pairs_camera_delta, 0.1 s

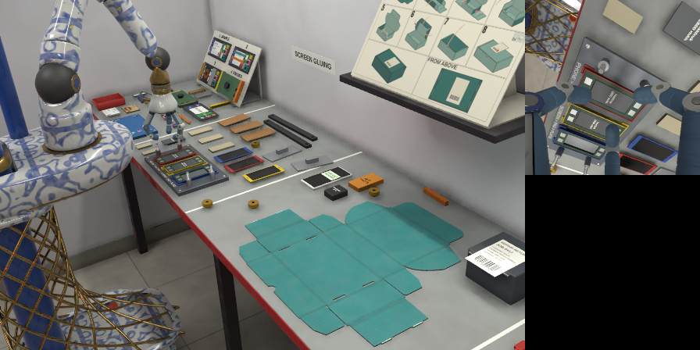R -307 -123 1835, 4 90 44, 88 -23 41, 54, tips 0 -35 136, 30 18 136, -30 17 136. Base. Camera 808, -7 -88 -47

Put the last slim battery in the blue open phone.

position x=-9 y=-29 z=+43 rotation rx=+0.2 ry=-0.6 rz=-1.0 grip=-1 thumb thumb_x=+0 thumb_y=+0 thumb_z=-1 index index_x=+0 index_y=+0 index_z=+0 middle middle_x=+0 middle_y=+0 middle_z=+0 | base forward=+0 left=+0 turn_left=+0.0
